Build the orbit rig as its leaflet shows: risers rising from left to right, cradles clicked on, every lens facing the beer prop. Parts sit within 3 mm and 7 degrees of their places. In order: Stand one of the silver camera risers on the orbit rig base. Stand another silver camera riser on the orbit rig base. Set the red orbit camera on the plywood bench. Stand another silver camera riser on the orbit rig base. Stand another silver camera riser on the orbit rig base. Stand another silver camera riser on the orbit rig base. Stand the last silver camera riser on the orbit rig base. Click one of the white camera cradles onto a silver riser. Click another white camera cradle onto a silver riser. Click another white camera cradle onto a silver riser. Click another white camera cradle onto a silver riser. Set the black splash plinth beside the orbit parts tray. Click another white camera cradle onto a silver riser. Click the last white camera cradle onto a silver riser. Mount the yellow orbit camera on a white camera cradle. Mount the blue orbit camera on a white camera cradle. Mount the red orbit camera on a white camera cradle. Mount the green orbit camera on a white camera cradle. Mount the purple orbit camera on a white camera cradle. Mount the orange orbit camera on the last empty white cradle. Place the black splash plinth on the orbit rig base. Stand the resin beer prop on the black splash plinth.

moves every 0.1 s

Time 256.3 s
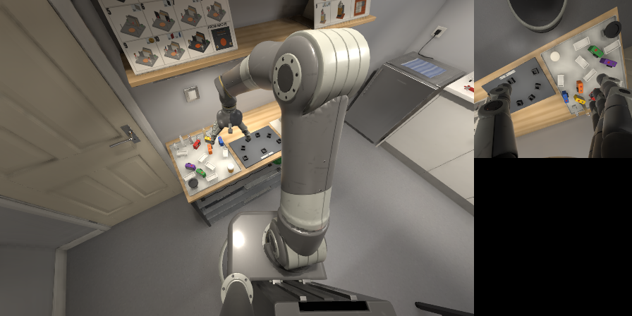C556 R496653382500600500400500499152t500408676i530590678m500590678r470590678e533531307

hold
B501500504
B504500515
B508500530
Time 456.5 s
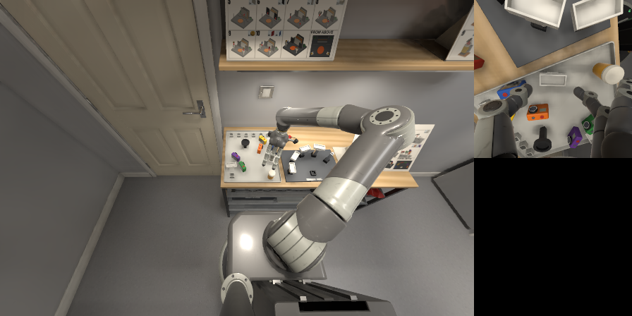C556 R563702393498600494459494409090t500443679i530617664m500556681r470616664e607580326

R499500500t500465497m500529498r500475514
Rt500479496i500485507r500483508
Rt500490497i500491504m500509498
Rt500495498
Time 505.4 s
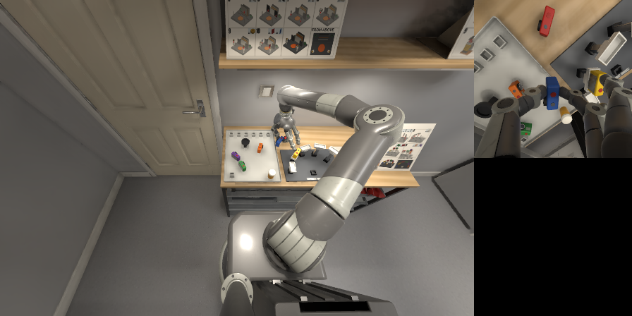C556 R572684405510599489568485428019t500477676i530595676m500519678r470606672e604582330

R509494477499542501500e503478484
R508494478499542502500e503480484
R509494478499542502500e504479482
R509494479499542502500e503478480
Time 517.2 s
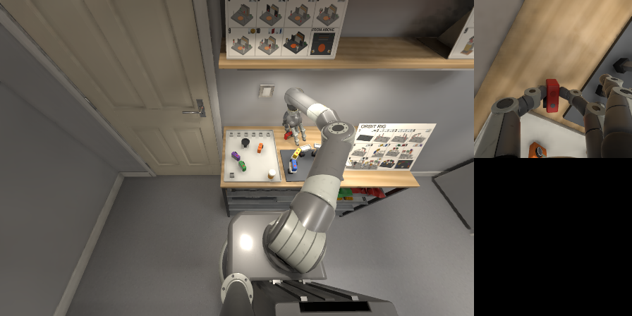C556 R596701434519598493549484414018t500477675i530595676m500519677r470597676e596611343

R504468490500517500500
R506469484500529501500
R507476483500537501500
R507483483499542501500e502486495
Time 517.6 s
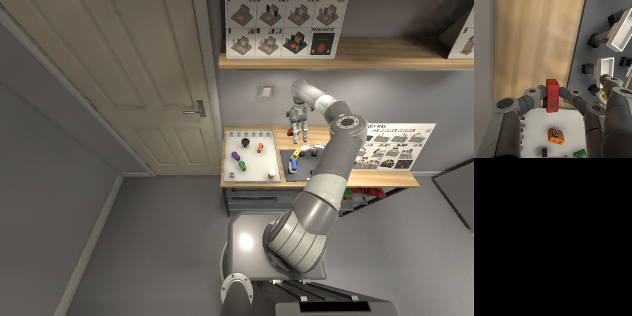C556 R598689427513598487505486401018t500477675i530595676m500519677r470596676e598601341

R506489484499545501500e503490495
R506493485499545501500e504490494
R506494486500545501500e510494491
R507494486500546500500e517500487
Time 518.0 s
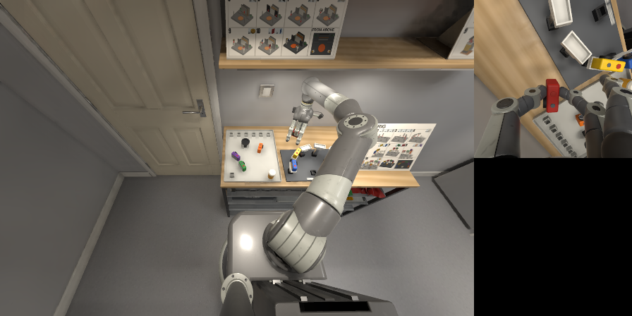C556 R601686421501598482440486421018t500477675i530595676m500519677r470596676e602596337

R506495485500545501500e520500485
R506495486500544501500e521499482
R505495486500545500500e521496479
R505495486500545500500e522495475
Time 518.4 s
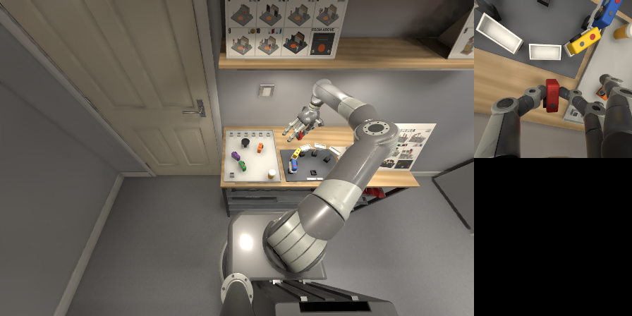C556 R603684414489599487403487478018t500477675i530595676m500519677r470596676e611595328

R505494485500544501500e519487474
R505494485500544501500e514478474
R505494485500544500500e510474474
R505494484500544500500
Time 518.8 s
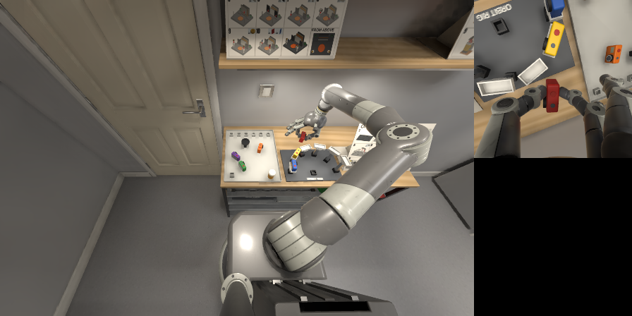C556 R605682408484599497412487545018t500477675i530595676m500519677r470596676e618587317

R506495483500544500500
R506496482500543500500
R505498482500538500500
R505501483500531500500e490470486
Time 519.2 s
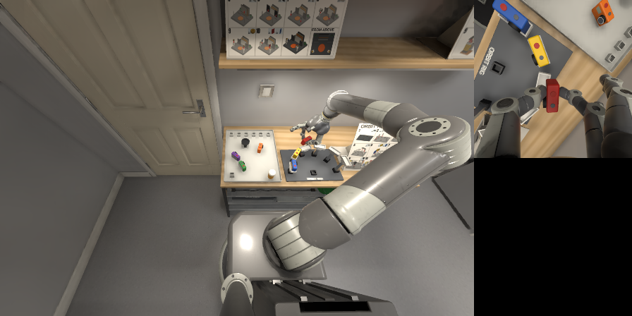C556 R607681401486599508455487588018t500477675i530595676m500519677r470596676e617572307

R505507487500520500500e489478494
R503510492500510500500e491488501
R501507497500504500500e495495502
R501501499500501500500
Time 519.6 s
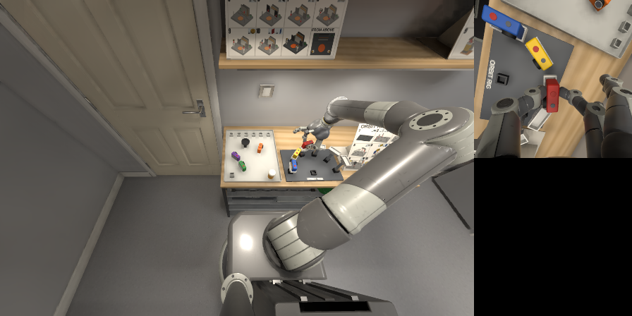C556 R609684397487599510469487594018t500477675i530595676m500519677r470596676e613565306

R500499499
hold
hold
R499501500
R499502500499500501500
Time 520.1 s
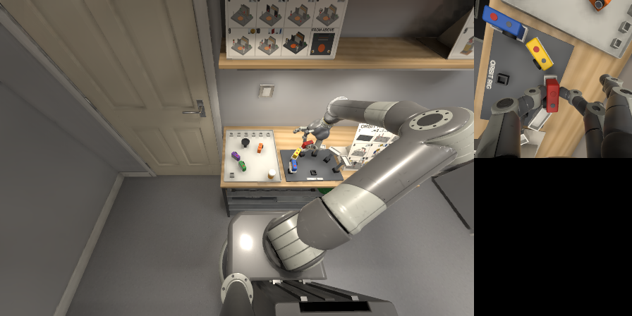C556 R609684397487599510469487594018t500477675i530595676m500519677r470596676e613565306

R500503500
R500503500
R500504500
R499504500
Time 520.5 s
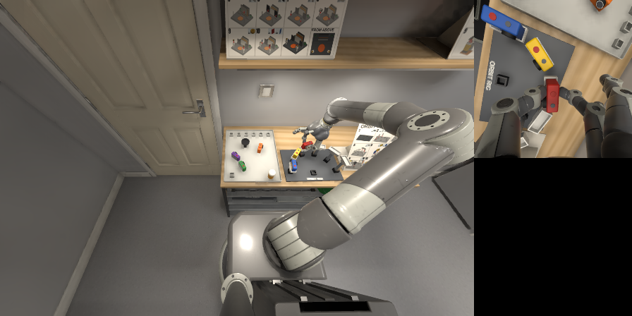C556 R609686397486599509469487594018t500477675i530595676m500519677r470596676e614567307

hold
R500501500
R501500499
hold
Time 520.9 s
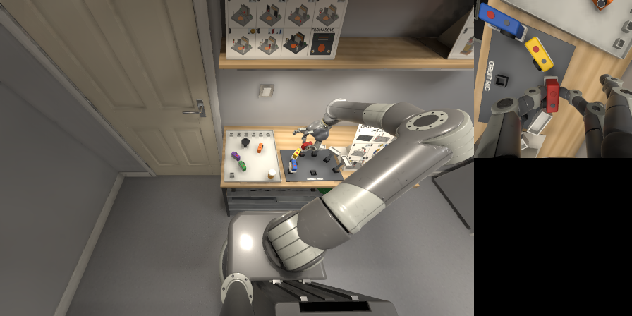C556 R609687397486599509469487594018t500477675i530595676m500519677r470596676e614567307

R500499500
hold
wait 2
R500502500
R500504500
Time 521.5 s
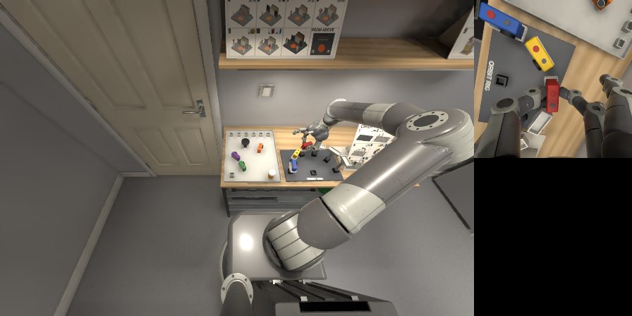C556 R609687397486599509469487594018t500477675i530595676m500519677r470596676e614567307

R500504500
R500502500t500512496m500484494r500499500
R500501499t500504499m500494499
Rt500499500m500501500r500501500
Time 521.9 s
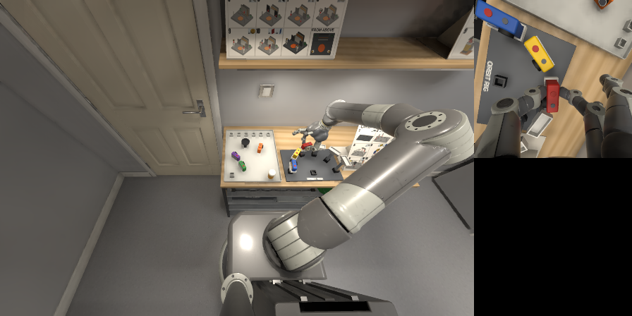C556 R609688397486599509469487594019t500477675i530595676m500519677r470595676e614568308

Rt500498500m500502500r500501500
Rt500496500m500503500
Rt500495500m500503500
Rt500493500i500514492m500507500r500514492
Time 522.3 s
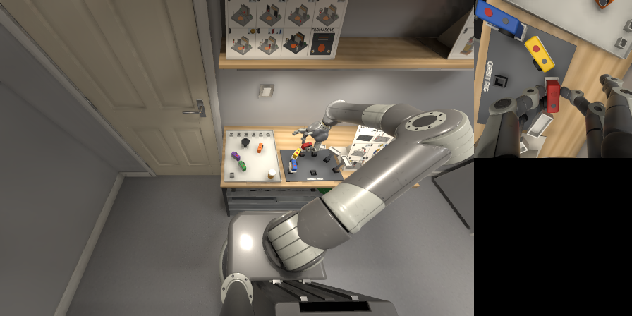C556 R609689397486599509469487594027t500473675i530595676m500523678r470596676e614568308

Rt500496500i500519489r500521487
Ri500520488r500520487
Ri500518488r500515489
Ri500512491r500510492
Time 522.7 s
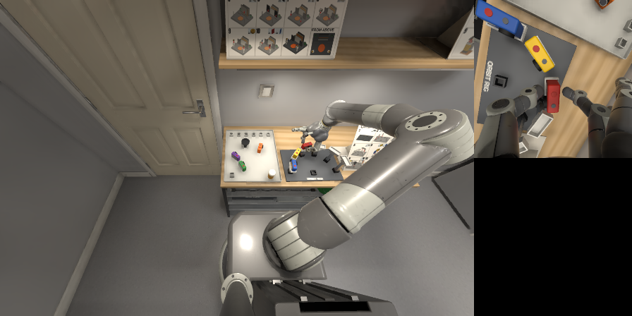C556 R609689397486599509469487594035t500470676i530619662m500528678r470618662e614568308

Ri500508493r500507494
Rt500499500
Ri500502498r500503498
hold
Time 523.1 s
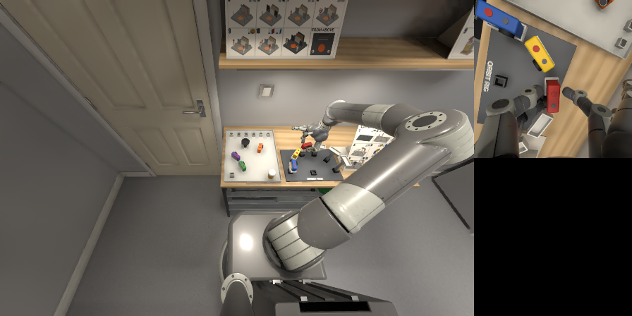C556 R609689397486599509469487594036t500469676i530624657m500529678r470624657e614568308

R499498500i500501499
R497489499500499500500
R493479498500498500500
R482476496500495500500
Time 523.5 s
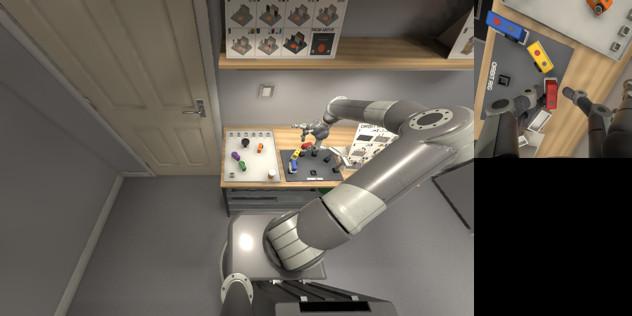C556 R606682397486599509467487593036t500469676i530624657m500529678r470625657e613565306

R470480493500491499500
R459490490499484499500e491488498
R451498488499478499500e493494502
R450505488500474498500e493497507
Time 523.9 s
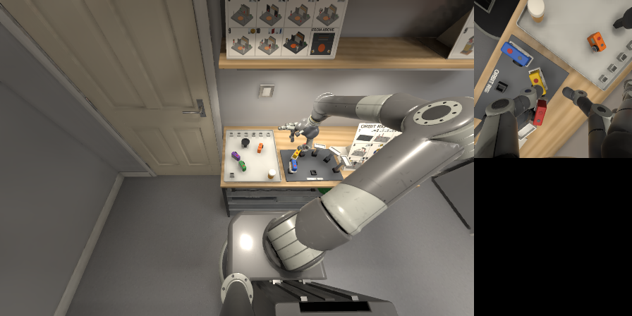C556 R587679392486599505442488581036t500469676i530624657m500529678r470625657e608559305

R449508488500471498500e493500510
R449510488500469498500e494504513
R450510488500467498500e494505515
R452509488501467498500e493506516
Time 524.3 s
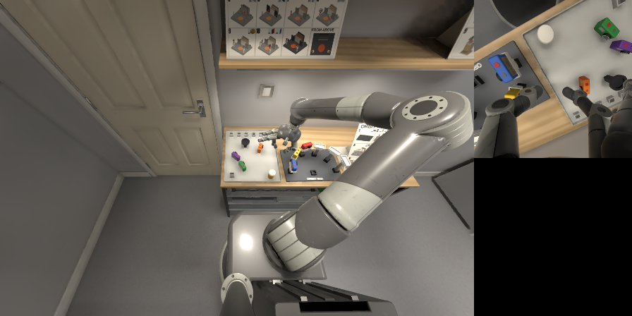C556 R565683386489599499410491543036t500469676i530624657m500529678r470625657e605560310

R451509488501467498500e492507517
R450509487501467498500e491508519
R451509488502468499500e490508519
R450509488502470499500e488509521
